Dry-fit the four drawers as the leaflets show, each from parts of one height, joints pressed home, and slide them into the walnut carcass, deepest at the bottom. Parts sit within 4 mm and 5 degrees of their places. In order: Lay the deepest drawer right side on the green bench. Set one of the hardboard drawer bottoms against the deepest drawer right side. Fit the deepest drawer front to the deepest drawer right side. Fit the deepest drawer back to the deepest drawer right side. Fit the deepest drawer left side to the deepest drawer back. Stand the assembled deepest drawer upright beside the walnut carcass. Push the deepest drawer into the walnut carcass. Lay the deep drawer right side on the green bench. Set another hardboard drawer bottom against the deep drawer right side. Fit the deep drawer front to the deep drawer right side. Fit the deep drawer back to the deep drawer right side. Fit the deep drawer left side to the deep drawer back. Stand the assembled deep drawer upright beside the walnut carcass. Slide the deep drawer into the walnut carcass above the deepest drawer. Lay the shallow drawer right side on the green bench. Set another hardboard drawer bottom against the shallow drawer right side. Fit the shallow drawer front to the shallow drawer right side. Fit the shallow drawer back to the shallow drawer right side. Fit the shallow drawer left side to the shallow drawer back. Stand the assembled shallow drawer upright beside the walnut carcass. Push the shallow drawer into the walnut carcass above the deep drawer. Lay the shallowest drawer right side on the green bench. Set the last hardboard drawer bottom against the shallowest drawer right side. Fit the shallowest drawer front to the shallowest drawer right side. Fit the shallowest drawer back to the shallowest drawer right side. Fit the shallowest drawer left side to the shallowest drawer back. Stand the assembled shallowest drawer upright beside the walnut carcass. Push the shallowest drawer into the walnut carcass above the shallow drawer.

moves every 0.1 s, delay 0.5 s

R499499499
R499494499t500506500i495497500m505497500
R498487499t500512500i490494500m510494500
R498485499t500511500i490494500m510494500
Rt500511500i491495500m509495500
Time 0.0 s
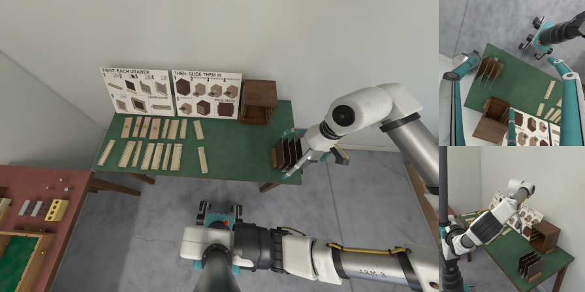C566 R572645302500600500401500512175t500404700i583548700m417548700e616588226

Rt500511500i490495500m510495500
Rt500511500i491495500m509495500
Rt500511500i491495500m509495500
Rt500511500i491494500m509494500
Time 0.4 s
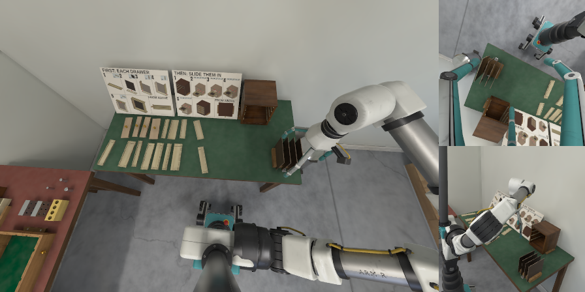C566 R572642302500600500401500512156t500415700i573542700m427542700e615587226

Rt500511500i491494500m509494500
Rt500511500i490494500m510494500
R498498498t500511500i490495500m510495500
Rt500511500i490495500m510495500
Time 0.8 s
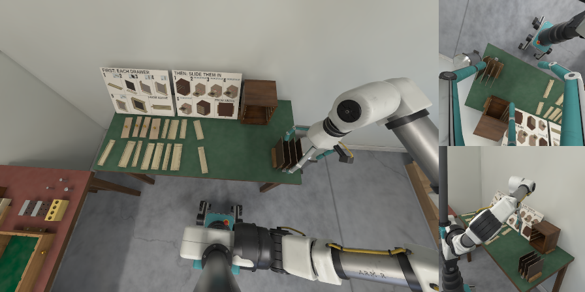C566 R572642302500600500401500512128t500430700i561536700m439536700e614586226

Rt500505500i493496500m507496500
Rt500520497i476486496m524486496
Rt500501500i498499500m502499500
hold
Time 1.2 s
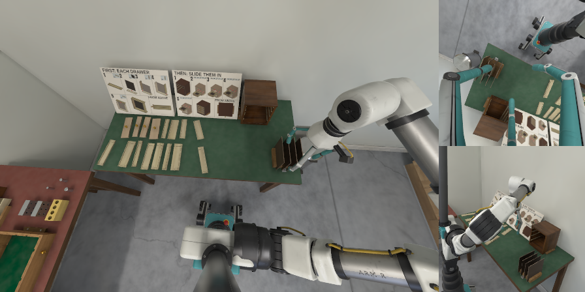C566 R572642302500600500401500512098t500446700i548528700m452528700e614586226

hold
hold
R498498499
R498494498e498494495
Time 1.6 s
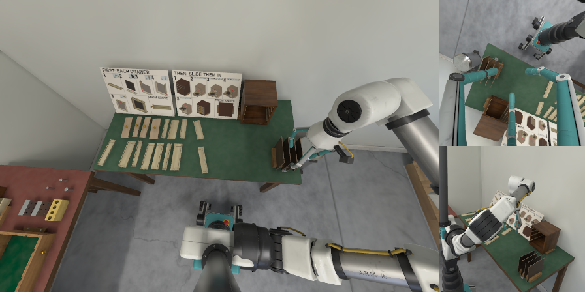C566 R572641302500600500401500512060t500461698i531518698m469518698e614586225

R498488498e493484491
R498481497e489474487
R498476497501500500500e488468487
R498471498e487464488
R499467499e486462489
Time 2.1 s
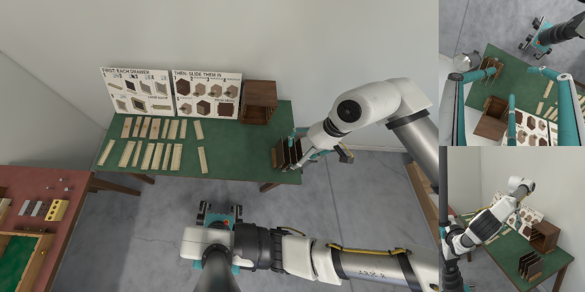C566 R572641302500600500401500512082t500452700i541524700m459524700e614586225

R498466499e488463492
R499469499e491466493
R499472499e493468495
R499473500e494469495
